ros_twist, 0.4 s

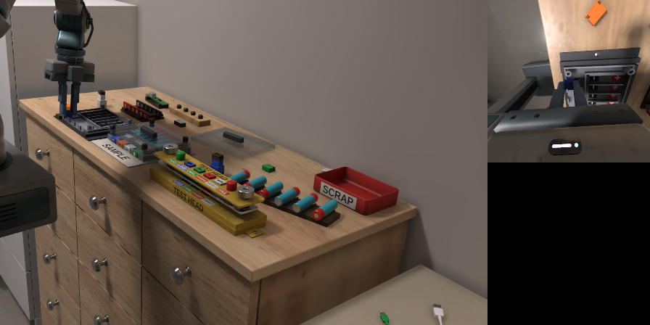R 413 336 935, -12 -4 -99, 99 -5 -11, 17. Base. Camera -175 -922 1336, 65 67 -36, 73 -67 7

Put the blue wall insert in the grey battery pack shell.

twist: {linear: {x: 0.002, y: 0.015, z: -0.012}, angular: {x: -0.44, y: -0.22, z: 0.01}}
gripper: {position: 0.000}
cmd_vel: {linear: {x: 0.000, y: 0.000}, angular: {z: 0.002}}
